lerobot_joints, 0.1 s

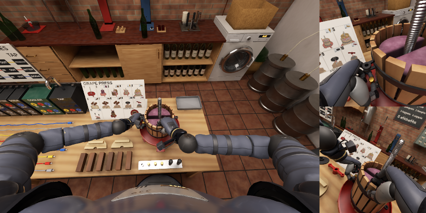R joints 38 38 -91 120 -15 -57 92, 404 -1 222, 20 34 -92, 92 27 30, 5, tips 15 36 125, 21 58 126, 4 54 126, -12 52 122, -27 60 109. L joints 41 43 -90 93 3 -27 103, 485 100 116, -1 -46 -89, -100 5 -1, 4, tips 18 -33 107, 18 -59 108, 7 -45 65, -10 -42 57, -21 -41 52. Torso joints 871. Base. Head 0 55. Camera 122 0 831, 57 0 -82, 0 -100 0
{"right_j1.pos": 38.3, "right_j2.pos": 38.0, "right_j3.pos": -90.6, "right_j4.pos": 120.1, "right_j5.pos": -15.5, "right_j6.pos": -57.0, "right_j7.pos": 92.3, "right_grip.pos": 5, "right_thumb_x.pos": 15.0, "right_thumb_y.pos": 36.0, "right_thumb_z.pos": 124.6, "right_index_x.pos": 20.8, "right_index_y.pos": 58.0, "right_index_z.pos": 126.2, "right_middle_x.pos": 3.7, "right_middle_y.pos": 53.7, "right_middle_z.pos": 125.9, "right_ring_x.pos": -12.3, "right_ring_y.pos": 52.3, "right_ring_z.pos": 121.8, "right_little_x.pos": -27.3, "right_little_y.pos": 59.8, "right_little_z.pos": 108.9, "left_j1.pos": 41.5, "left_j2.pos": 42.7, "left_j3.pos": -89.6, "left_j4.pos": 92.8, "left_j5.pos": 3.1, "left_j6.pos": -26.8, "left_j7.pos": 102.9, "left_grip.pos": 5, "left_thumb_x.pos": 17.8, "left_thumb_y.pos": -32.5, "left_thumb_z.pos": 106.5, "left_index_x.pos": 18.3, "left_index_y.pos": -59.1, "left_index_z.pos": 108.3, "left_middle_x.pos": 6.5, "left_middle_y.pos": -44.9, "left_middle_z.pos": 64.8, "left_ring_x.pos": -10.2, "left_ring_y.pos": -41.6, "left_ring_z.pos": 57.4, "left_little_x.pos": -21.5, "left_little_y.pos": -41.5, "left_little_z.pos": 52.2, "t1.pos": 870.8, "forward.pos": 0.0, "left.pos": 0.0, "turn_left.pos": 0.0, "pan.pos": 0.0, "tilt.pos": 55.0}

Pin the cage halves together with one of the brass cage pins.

{"right_j1.pos": 38.2, "right_j2.pos": 37.8, "right_j3.pos": -90.7, "right_j4.pos": 119.9, "right_j5.pos": -15.7, "right_j6.pos": -57.0, "right_j7.pos": 92.2, "right_grip.pos": 0, "right_thumb_x.pos": 12.3, "right_thumb_y.pos": 60.9, "right_thumb_z.pos": 114.4, "right_index_x.pos": 20.5, "right_index_y.pos": 41.5, "right_index_z.pos": 119.1, "right_middle_x.pos": 4.0, "right_middle_y.pos": 51.1, "right_middle_z.pos": 124.5, "right_ring_x.pos": -11.5, "right_ring_y.pos": 46.5, "right_ring_z.pos": 119.1, "right_little_x.pos": -27.4, "right_little_y.pos": 59.5, "right_little_z.pos": 108.8, "left_j1.pos": 40.3, "left_j2.pos": 41.9, "left_j3.pos": -89.0, "left_j4.pos": 91.2, "left_j5.pos": 2.0, "left_j6.pos": -25.9, "left_j7.pos": 103.1, "left_grip.pos": 0, "left_thumb_x.pos": 18.2, "left_thumb_y.pos": -34.3, "left_thumb_z.pos": 105.8, "left_index_x.pos": 19.2, "left_index_y.pos": -54.2, "left_index_z.pos": 105.9, "left_middle_x.pos": 6.5, "left_middle_y.pos": -45.0, "left_middle_z.pos": 64.8, "left_ring_x.pos": -10.5, "left_ring_y.pos": -41.8, "left_ring_z.pos": 57.0, "left_little_x.pos": -20.5, "left_little_y.pos": -40.5, "left_little_z.pos": 52.8, "t1.pos": 870.7, "forward.pos": 0.0, "left.pos": 0.0, "turn_left.pos": 0.0, "pan.pos": 0.0, "tilt.pos": 55.0}
